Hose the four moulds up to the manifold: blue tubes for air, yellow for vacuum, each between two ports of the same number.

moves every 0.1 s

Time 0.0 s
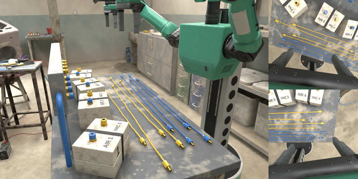C521 R463529586501600500450501587110e509497663 L493523458500600500449500586110e585483444

R502499500 L502499500
B502495494
B505484479
B509471462
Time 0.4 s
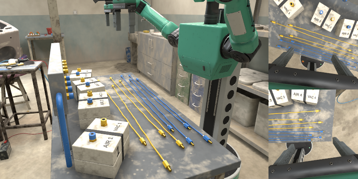C521 R462528595501600501454500589110e510497668 L486523465499600501453499588110e579483448

B511463452
B511462451
B509469460
B505483478
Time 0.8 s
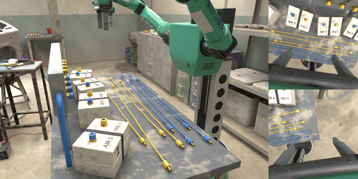C521 R455530630502600499466502594110e514498694 L461523499500600499465501594110e552483466

hold
hold
hold
hold
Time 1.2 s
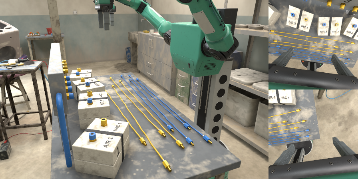C521 R457528627501600500466500594110e515497695 L463523495499600500465499594110e551483467

hold
hold
hold
L503499496
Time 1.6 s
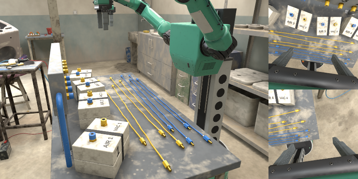C521 R456529629501600500466501594110e515497696 L463523497500600500465500594110e550483468

hold
hold
hold
hold
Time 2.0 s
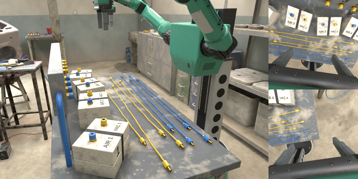C521 R456529629501600500466501594110e515497696 L462523497500600500465500594110e550483468

L501501499499502501500
L500502499498503502500e496505498
L498503500497504503500
L497504501497505504500e495507497
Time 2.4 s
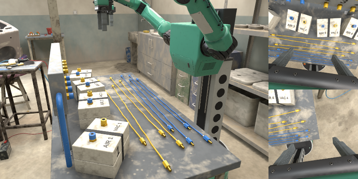C521 R456529629501600500466501594110e515497696 L461525497496600496470502595110e550484467

L496504502496506504500e495508496
L495504501495508505500e494509495
L494503501495509507500e494509494
L492502502494509508500e495511493
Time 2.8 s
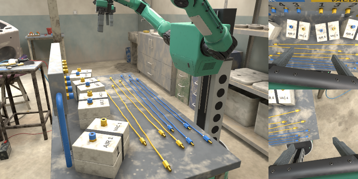C521 R456529629501600500466501594110e515497696 L458527498487599490482508598110e549487464

L491500504493510509500e494512494
L490498505493512510500e495512493
L489495505493513512500e495514491
L488491506492513514500e495515490
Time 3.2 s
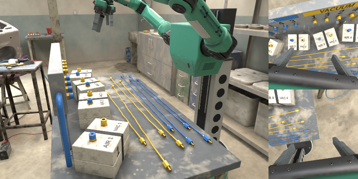C521 R456529629501600500466501594110e515498696 L453525501468593483498517599110e547492460

L487487507492513516500e495515490
L487480508491514518500e496516489
L488474509491514519500e496518489
L489468509491514521500e496518489
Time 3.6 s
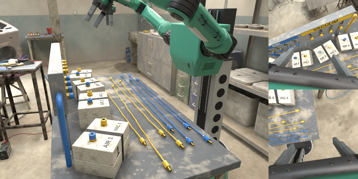C521 R456529629501600500466501594110e515498696 L446516505440578481512532594110e546499456

L490461508490513524500e498518488
L494452507488513527500e500518487
L497444506486515530500e502517485
L500437506480518532500e507514483
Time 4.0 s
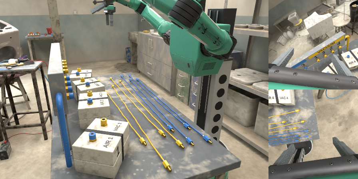C521 R456529629501600500466501594110e515497696 L443494508410542486513555582110e546506450

L502439508472520532500e513507483
L501452511467520528500e517499485
L499469513466519523500e518495487
L499481514467518520500e518494488
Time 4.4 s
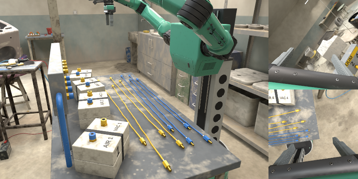C521 R456529629501600500466501594110e515497696 L443476514400501506503591542110e553506443

L502487515470518518500e516497489
L506490517472519518500e514499490
L511494520473519519500e512502490
L517499523473520519500e509505491
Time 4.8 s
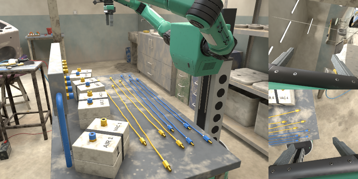C521 R456529629501600500466501594110e515497696 L446472522409482537481598502110e560505438

L522506524473521518500e508507491
L526514524474521517500e508507491
L529521522474521516500
L532531519472521514500
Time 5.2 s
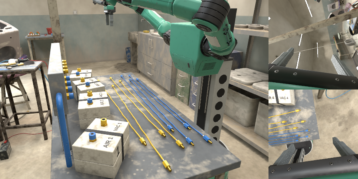C521 R456529629501600500466501594110e515497696 L458480532431483571453584474110e564507434

L533539514472521513500
L534545510472522511500e506509492
L534551503472521508500e505509493
L534555496472520507500
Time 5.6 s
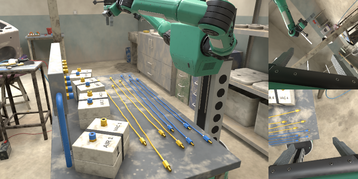C521 R456529629501600500466501594110e515497696 L472502535458510590430560461110e568510430

L534557490473520505500
L534557485474520503500
L533556479474519502500e505508494
L532554473475518500500e505509494
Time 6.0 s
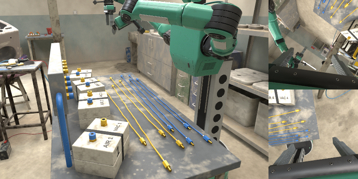C521 R456529629501600500466501594110e515497696 L486527527484544588416541464110e572513427

L531550468477517499500e505507495
L530546466478516498500e505504496
L528542464478515496500e503504497
L527537463480514495500
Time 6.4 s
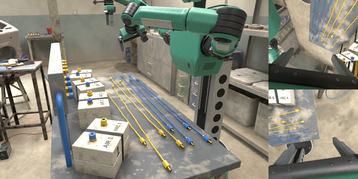C521 R456529629501600500466501594110e515497696 L499547511505571570410533473110e575516425

L525531463482512495500
L523527464483511495500
L522522466485510495500
L520518469486509494500e501505498
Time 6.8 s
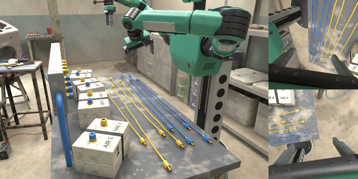C521 R456529629501600500466501594110e515497696 L508559495520585549408534480110e578517423

L518514471487508494500
L516511474489507495500
L514509478491506496500
L511507482493505496500
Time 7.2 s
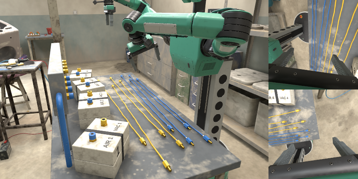C521 R456529629501600500466501594110e515498696 L515564484531589533409538484110e580518422

L509504485494503497500
L507503489496502498500
L505501494497502498500
L503500497
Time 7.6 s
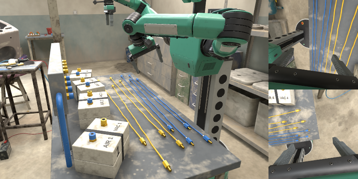C521 R456529629501600500466501594110e515498696 L517565480535590526410540484110e580518422

hold
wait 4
L502499501
hold
hold
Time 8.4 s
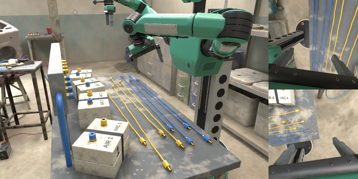C521 R456529629501600500466501594110e515498696 L517565480535590526410540484110e580518422

L501499500
hold
R501500499 L501499499500500500495
R501505497500504501500e495504499 L501502494498500501500
R501511493501508502494e491509500 L501505487495500501491
R500518490501513503500 L501507480492500501500
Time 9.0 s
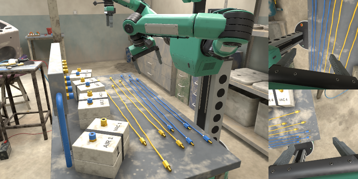C521 R456531627500600501472499596108e513500696 L517566477534591523409539483096e581518422

R500524487501516504491 L501510474490500502491
R500526485502517504500e490506494 L502511471489499502500
R500526484502518504496e488506493 L501510470488499502490
R500526485502518504500 L500510470488500502500
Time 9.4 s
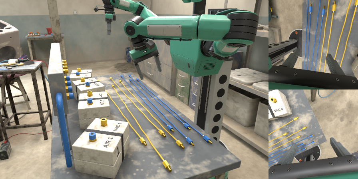C521 R455543621494600505498495600095e510502694 L517571465532595508409533476077e584519421

R500526486501518505496 L501511471488500502491
R500526486501518505500 L502511471488500502500
R500525486502517504496e485505488 L501510471489500502490
R500525485502517504500e484506486 L501510471489500502500
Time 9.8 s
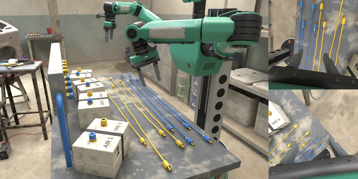C521 R455554614490599510526493596087e505502690 L517576452529595492408525471058e586520419

R500526485501518504496e486501484 L500510472488500502491
R500526486501518504500e486501483 L501509472488500502500
R501526486501518504496e483507484 L501509472488500503490
R501526486502518505500e482507482 L501510471488500502500
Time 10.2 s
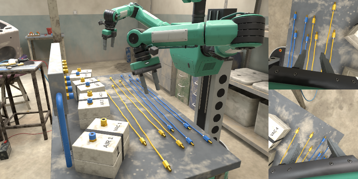C521 R454566608487598516552493585079e498504683 L517581439526593475407517467039e589521418

R500526486502517505496e484502479 L500509472489500502492
R500526486501517504500e486500478 L499512472489500502500
R501526486501518504496 L497515473489500502495
R499527486502518504500 L493518476490500502500
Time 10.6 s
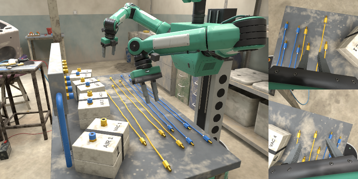C521 R454578601486596523573494568071e492504674 L516587426523589460407508465026e590523418

R496529486502518504500e480516476 L488521480491500502500
R489535486501517504500e478523475 L485524485492500501500
R482540488501515504500e479521471 L484524490494500501500
R481536490501512503500e483516473 L486521494496500501500
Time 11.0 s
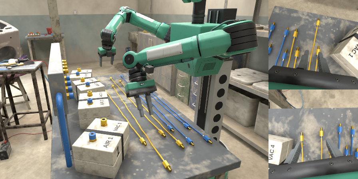C521 R448594595487595530589497546071e483512662 L509597419522584450407502464026e583526419

R483529493500508502497 L489517496497501501500
R487520496500505502497 L492512498498501501500
R491514498500504502500 L495507498
R496507499 L498503500
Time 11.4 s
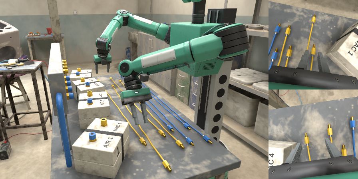C521 R442604593488594532593499537068e479517655 L505604417521582447407501464026e578528420

hold
hold
L501498501499500500500
hold
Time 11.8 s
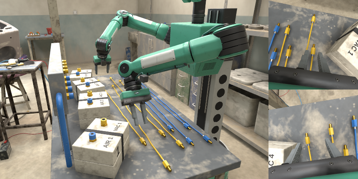C521 R442605592488594532593500537068e479517655 L505604417521582447407500464026e577528420

hold
L501499500
R501498501
hold
hold
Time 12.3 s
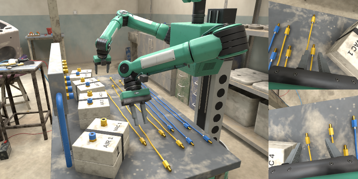C521 R442605593488594532593500537068e479517655 L505604417521582446407500464026e577528420

R501499501
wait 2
R500507502 L501506497500499500500
R498516502500501500500e495514497 L502515493
R497524502e493520496 L502523490500499501500
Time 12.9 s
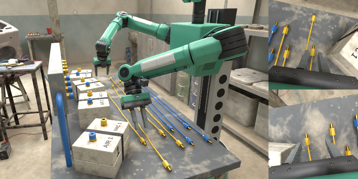C521 R441609593488594532593499536068e478519655 L505609415521582447407500463026e577530420

R497527502500501500500e493519494 L503526489500499501500
R498524502500501500500e495513494 L503523493
R500518501 L502518498
R501511501 L501511500e498513499
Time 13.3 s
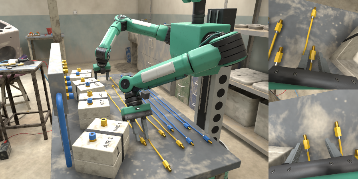C521 R440619593489594533594499535068e476525653 L505618412521582447407500463026e576534419

R501507501 L501507501e498513499
Le497508500
hold
hold
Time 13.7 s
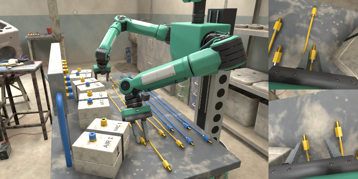C521 R440620594488594533594499535068e475526653 L505620412521582447407500463026e577538419

R501501501500500500460 L500500500500500500474
R501501501500500500460
R500501501500500500460
R500501500500500500465
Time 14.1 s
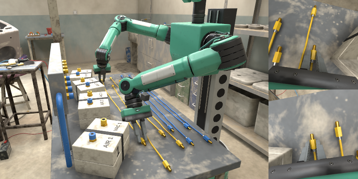C521 R440620594488594533594499535016e475526653 L505620412521582447407500463015e576538419

hold
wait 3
R503493500 L502493503
R505485498 L502484505
R507474496 L503473509501499501500
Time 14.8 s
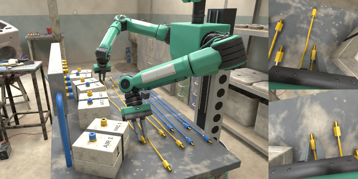C521 R441618593488594533594499535015e476525653 L505617413521582447407500463015e578537419

R510468495500497500500 L503465513503499502500
R510462492500492500500 L500461518506497506500
R510459488500487500500 L498461521510495509500
R509460486500485500500 L496463522512494511500
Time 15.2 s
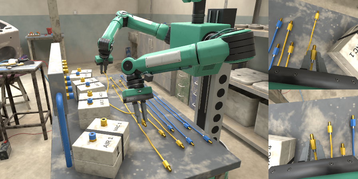C521 R445602589485594531589499546015e479517655 L506601420516588456409496458015e584532417

R508463485500484500500e506482497 L495465522513494511500
R508465486500483500500e507482497 L495466523513495511500e513492498
R508465486500483500500e506484498 L495466523513495511500e513492499
R507465485500483500500e505486498 L495466523513494512500
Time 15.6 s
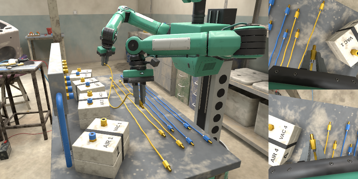C521 R448586582477594526574499567015e482509654 L503586430503597475414490450015e591528416

R506467484500483499500e505487496 L493467522513494512500
R504469483500483499500 L490471522514494511500
R501472480500483500500 L486474521514494511500
R496476478499483500500 L482478521513494512500
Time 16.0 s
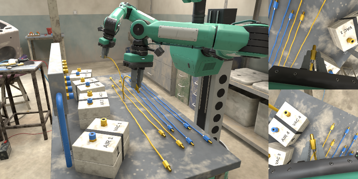C521 R449572574472594519554499584015e484503652 L499573439487599495422487439015e595527416

R493479477499483500500 L479482521513495512500
R491482475500482500500 L474486521513495512500
R488485473500483501500 L470490520513494512500
R484488470499483501500 L467494519513494512500e487502502
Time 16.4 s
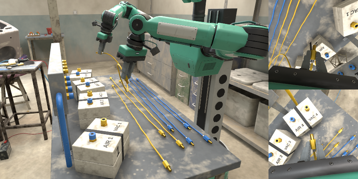C521 R445564562468594511530499595015e483502646 L487567448470594513430487430015e593529416

R481490469499483500500 L464496519513495511500
R480491468500483500500 L462497519513494512500
R480493468500483500500 L462498519513494512500
R480492468499483501500 L463498519513494512500
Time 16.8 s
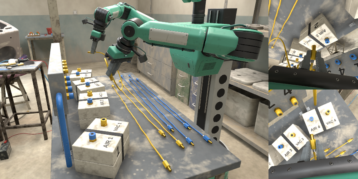C521 R436561548467594502504499600015e480505635 L471566456453584528438491422015e586531417

R480493469499483501500e496507473 L463498518513494512500
R478498469499483501500e496510471 L462500519513495513500
R477506470499483500500 L462505518512495512500
R478516477500487500500 L467515517510495510500
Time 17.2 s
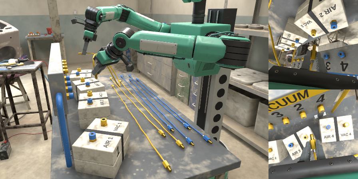C521 R425560534468594493478500597015e478509624 L454567464437567538446497416015e578537418

R481524486500491501500 L475523514508496507500
R486524493499494501500 L484524511505498505500
R491519497499497500500 L490520508503499504500e491510503
R494513499500498500500 L494514506e492507503
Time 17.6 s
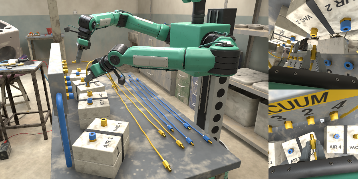C521 R418571529469594489468500595015e476516619 L445577469430558541449500414015e573543420

R496509500 L496509504501499501500
R498505500 L498505503
hold
hold
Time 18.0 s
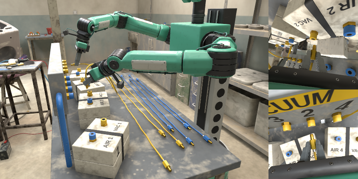C521 R417574528469594489467500594015e475518618 L443580470429557541450501413015e572545420

hold
hold
hold
R501499502
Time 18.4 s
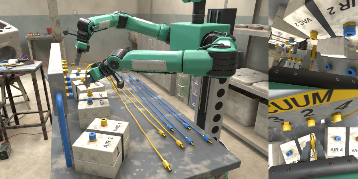C521 R417573528469594489467500594015e475518618 L443580470429557541450501413015e572545420

L500498502
hold
hold
hold
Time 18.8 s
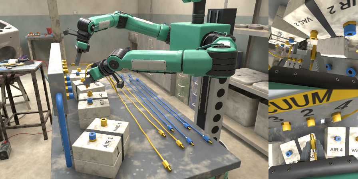C521 R417573528469594489467500594015e475518618 L443580470429557541450501413015e572545420

R498498501 L503500502
R495497501 L505502503
R494497501 L506504503
R495498501500500501500 L505504502499500500500
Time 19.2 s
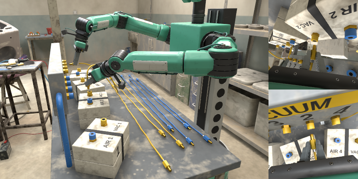C521 R414573528469594489467500594015e475519617 L445581470429557541450501413015e573545420

R496498501 L504502502
R497498501 L503501502
R497498500 L502503502
R496499500 L501505502
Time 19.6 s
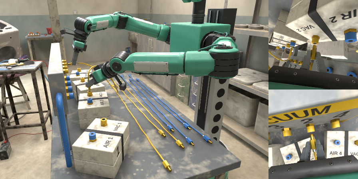C521 R413572528468594489467499594015e476519615 L446583470429558541450500413015e574545420

R494499499 L501506502
R493499498 L501507501
R492499498 L501509501500500499500
R491499498499500502500 L501513501
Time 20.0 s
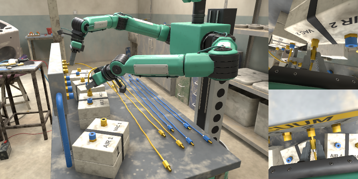C521 R410573527468594489467499594015e476521612 L446586470429557541450500413015e574547420

R488500498499500503500 L500519500499500496500
R487501498499500503500 L499524500498501494500
R484502497498500504500 L498530499498501493500
R483503497498501505500 L498534499498500492500
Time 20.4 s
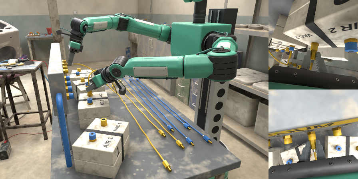C521 R408573526467594489466500594015e476523610 L446588470430558541450501414016e572549420

R484503497 L498533499
R485502498 L498531499
R490501499499500502500 L500521500498500495500
R496499500500500500500 L501510501499500498500
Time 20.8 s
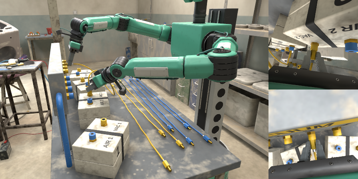C521 R408573526467594489467500594015e476523609 L446588470429557541450500413015e572549420

R500498501500500499500 L502502501499500499500e503495498
R503497502500500499500 L502497501500500500500e502495498
L502495502e501496500
hold
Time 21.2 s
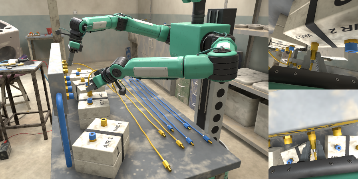C521 R408573526469594489467500594015e476522611 L446588470429557541450501413015e573548420

L502495501499500501500
hold
hold
hold
L502498502500500500500
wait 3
